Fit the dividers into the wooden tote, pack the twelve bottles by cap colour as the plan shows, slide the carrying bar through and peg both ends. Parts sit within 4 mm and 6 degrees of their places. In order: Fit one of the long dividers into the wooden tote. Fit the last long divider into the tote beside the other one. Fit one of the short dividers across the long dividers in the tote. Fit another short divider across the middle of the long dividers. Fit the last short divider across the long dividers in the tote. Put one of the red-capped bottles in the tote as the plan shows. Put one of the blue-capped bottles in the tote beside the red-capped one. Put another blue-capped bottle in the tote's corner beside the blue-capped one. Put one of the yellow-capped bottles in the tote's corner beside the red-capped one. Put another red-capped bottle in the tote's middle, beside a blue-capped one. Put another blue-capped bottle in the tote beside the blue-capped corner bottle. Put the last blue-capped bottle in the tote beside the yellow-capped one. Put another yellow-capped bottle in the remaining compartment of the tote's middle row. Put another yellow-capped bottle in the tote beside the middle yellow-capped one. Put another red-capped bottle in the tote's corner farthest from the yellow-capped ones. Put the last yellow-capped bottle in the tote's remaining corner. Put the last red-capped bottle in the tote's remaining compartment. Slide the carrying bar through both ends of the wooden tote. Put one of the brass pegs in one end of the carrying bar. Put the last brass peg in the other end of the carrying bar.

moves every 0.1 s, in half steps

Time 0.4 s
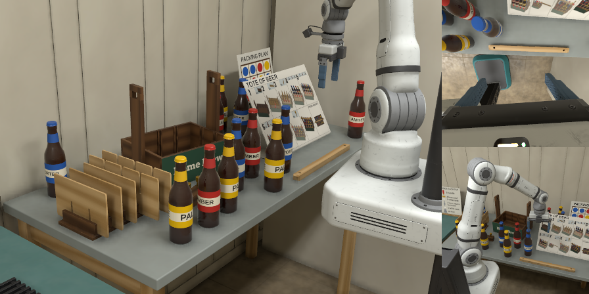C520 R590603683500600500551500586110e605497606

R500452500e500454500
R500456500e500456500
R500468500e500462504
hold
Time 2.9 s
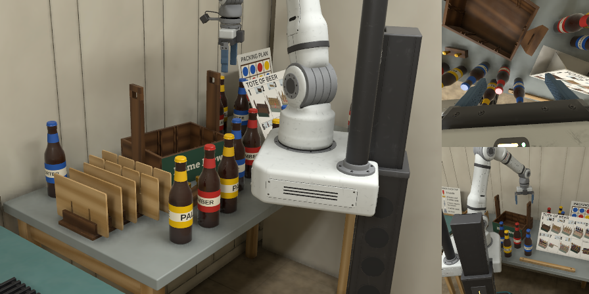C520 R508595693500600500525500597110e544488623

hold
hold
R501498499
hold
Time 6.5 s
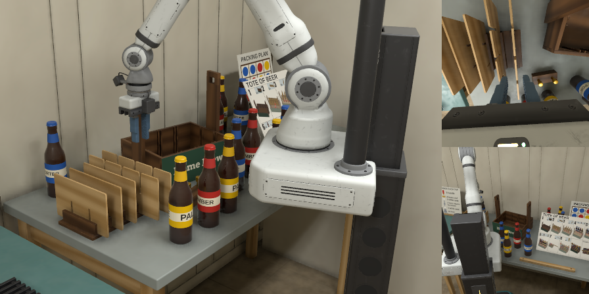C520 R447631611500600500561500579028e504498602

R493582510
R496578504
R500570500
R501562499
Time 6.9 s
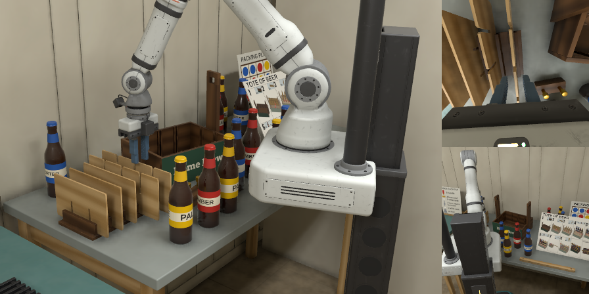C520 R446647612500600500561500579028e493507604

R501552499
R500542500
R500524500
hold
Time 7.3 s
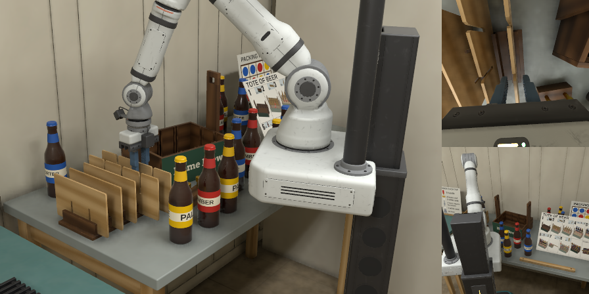C520 R446654612500600500561500579028e487513605

hold
R500498500500500500472
hold
hold
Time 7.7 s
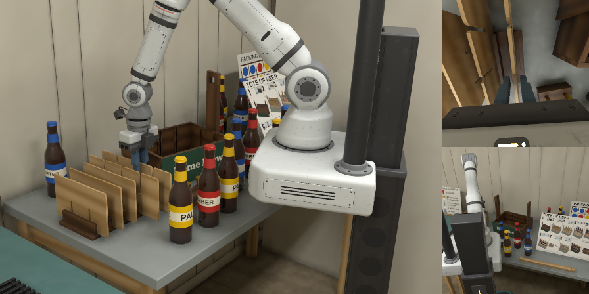C520 R446654612500600500561500579014e487513605

hold
hold
hold
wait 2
R501478501
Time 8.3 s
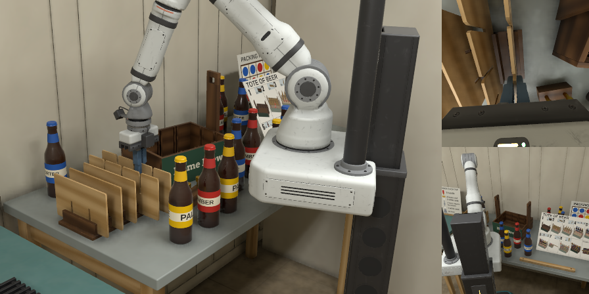C520 R446654612500600500561500579004e487513605

R501454501
R500430500500498500500
R500420500500494500500
R497404503500486500500
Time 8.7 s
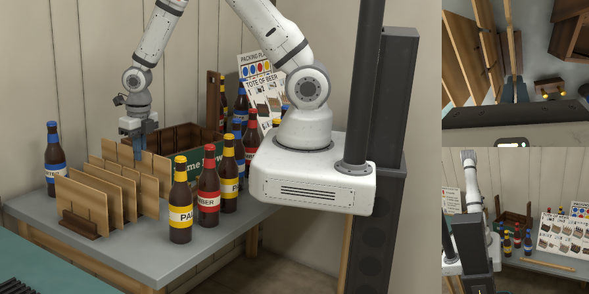C520 R446642612500600500560500580004e495505604

R498392507500480500500
R495384513500476500500
R494384517500476500500
R491384525500474500500
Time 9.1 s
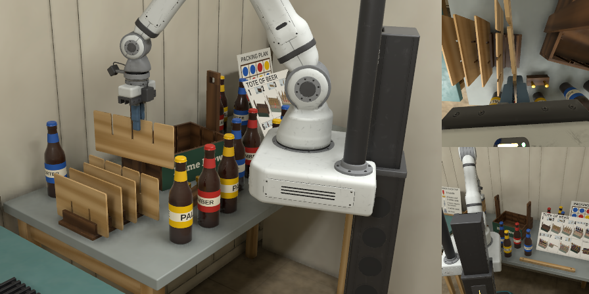C520 R445619614500600500547500588004e510495603

R492386532500470500500
R490390542500468500500
R489394549500468500500
R490398559501468499500
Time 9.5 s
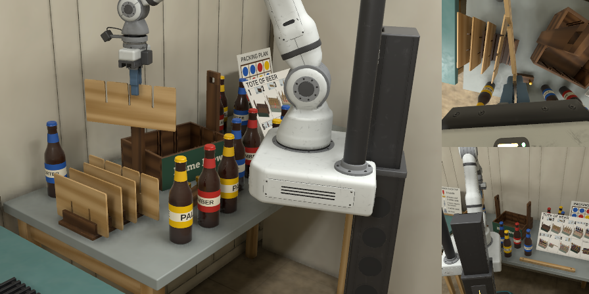C520 R443596622500600499526501597004e521490604

R492404568501466499500
R495414579500464500500
R497424588500464500500
R504436598500464500500
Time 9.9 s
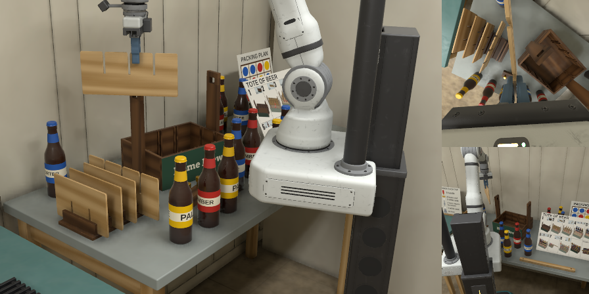C520 R442578637500600499501501600004e524489607

R511448605503464500500
R519464611501466501500
R526478613500466500500
R536496611500466500500
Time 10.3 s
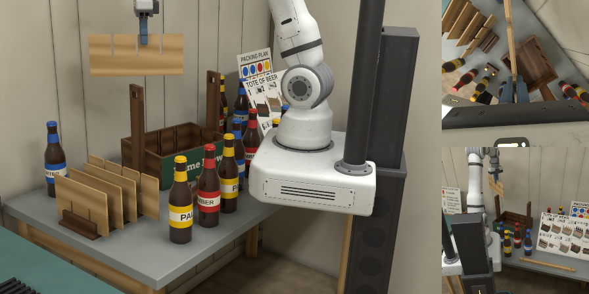C520 R446570660500600499477501597004e524490615

R544512607503466500500
R550532599503468500500
R551550589501468499500
R550570576500470500500
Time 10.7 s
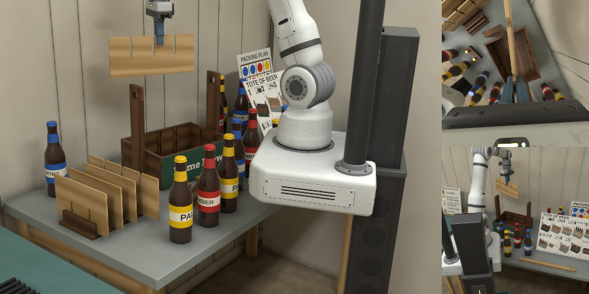C520 R456576680500600500454500589004e524493623

R545584562501472501500
R538598544501474501500
R529608531501476499500
R516614517501480499500
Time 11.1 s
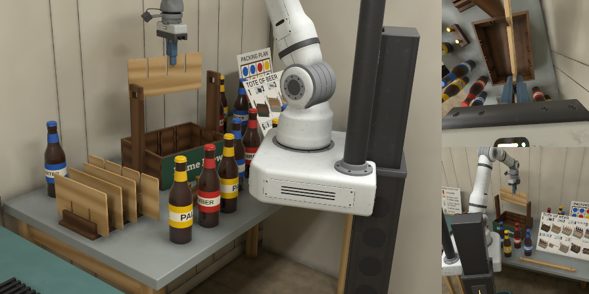C520 R464595690500600500438500579004e522496631

R510616507500484500500
R504608502
R501598499
R500576500
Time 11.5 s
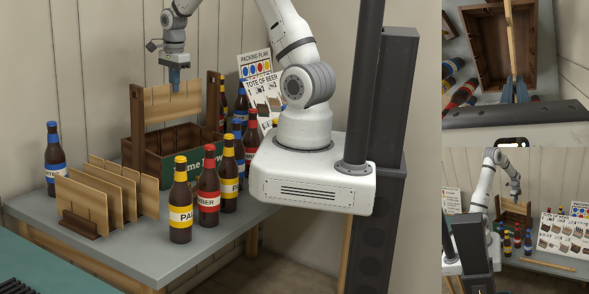C520 R465615692500600500433500574004e516503639

R501554499
R501526499
hold
hold
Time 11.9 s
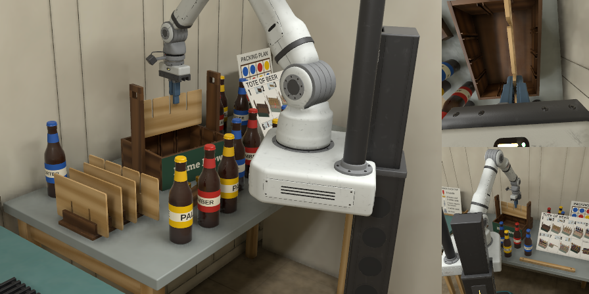C520 R465625692500600500433500574004e513506641

hold
R500498500
R500500500
R504510502
R506522503
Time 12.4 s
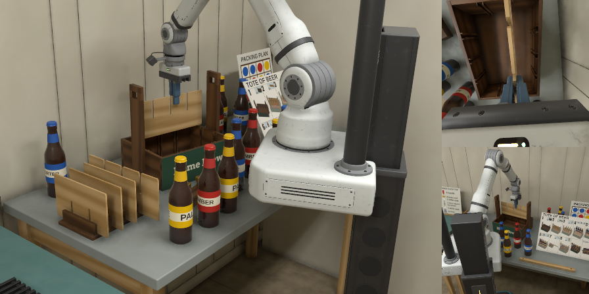C520 R465626692500600500433500574004e513506641

R506526503
R501526501
R501528499
R500532500
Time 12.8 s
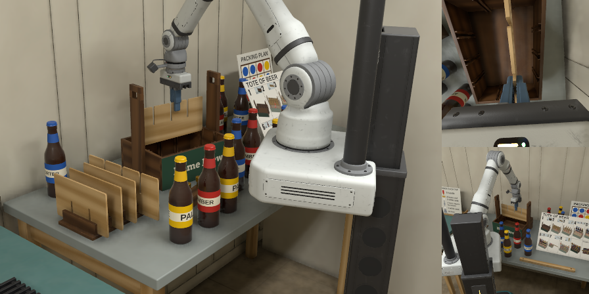C520 R466632692500600500433500574004e511508644

R500544500
R500554500
R500562500
R500564500
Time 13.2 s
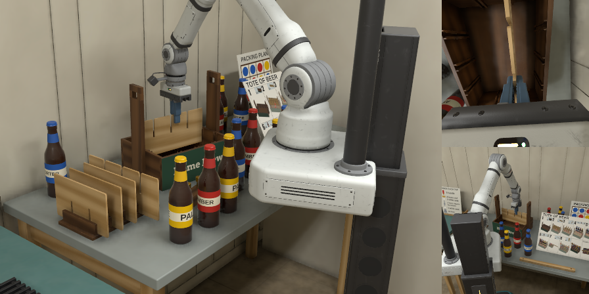C520 R466644692500600500433500574004e507514648

R501558499
R501548499
R500534500
R500526500
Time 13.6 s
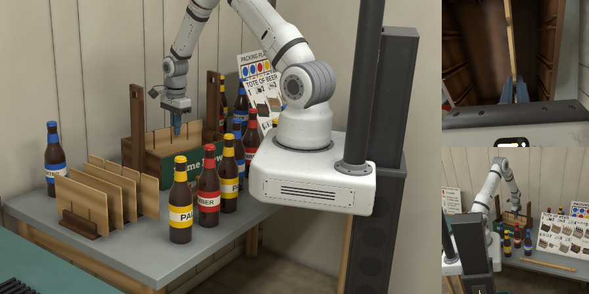C520 R465653692500600500433500574004e504520651

R500514500
hold
hold
R501502499500500500519
hold
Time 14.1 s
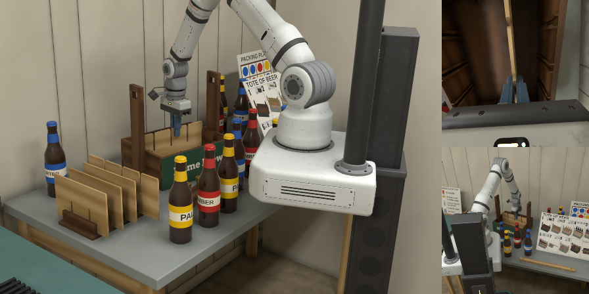C520 R465654692500600500433500574004e503521652

hold
hold
hold
hold
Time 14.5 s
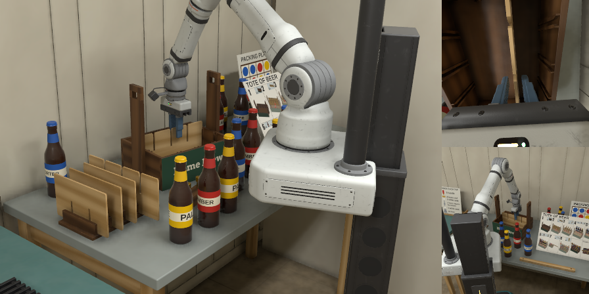C520 R466655692500600500433500574023e503521652

R500488500
R500468500
R499444499500504500500
R499422496500508500500
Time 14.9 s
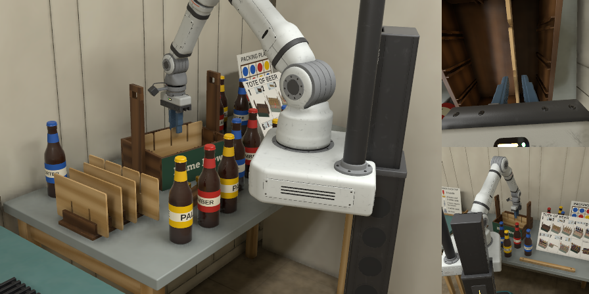C520 R466651692500600500433500574023e505517650

R495412477500514500500
R487412452500524500500
R481422427500532500503
R476434416499536499500
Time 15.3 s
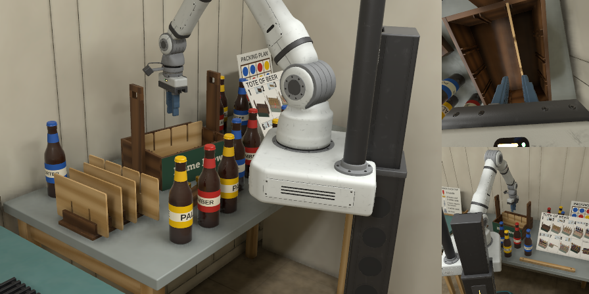C520 R463631683500600501446499584023e510506639

R477448412499538499500
R477456412500538500500
R478464413500538500500
R477468414497538500500
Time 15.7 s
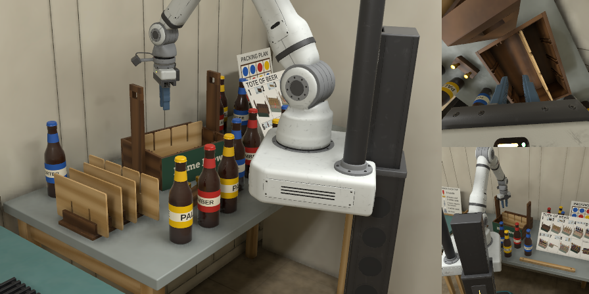C520 R459623667500600501467499594026e513499626

R478472416497540500500
R477474417499540501500
R477478414500538500500
R477478414500538500500
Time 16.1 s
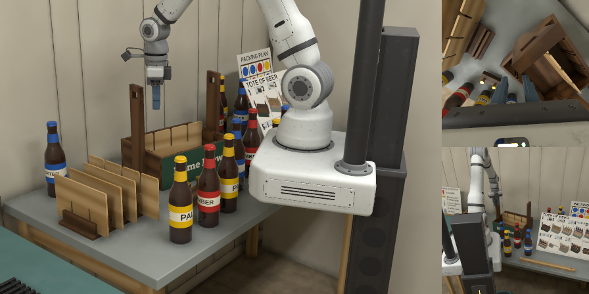C520 R454617650500600501495499600026e514495617

R477480414499538499500
R478482413497538500500
R476486410499538501500
R476488407499538501500
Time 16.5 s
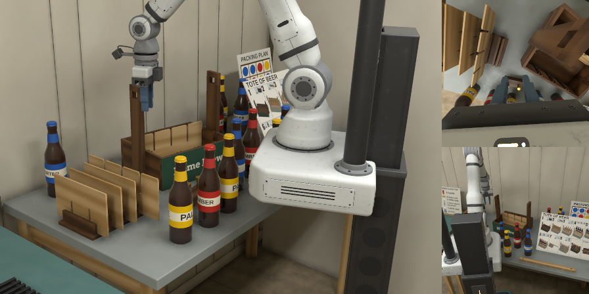C520 R449613632500600500522500598026e515493609

R475494403500538500500
R472500397499538499500
R472510400499536499500
R476524410499532501500
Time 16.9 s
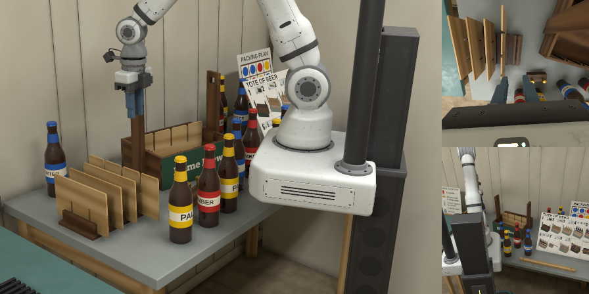C520 R443613610501600500550499587026e512494601

R484534433499524501500
R491540462499516501500
R493532484499510501500
R499516496
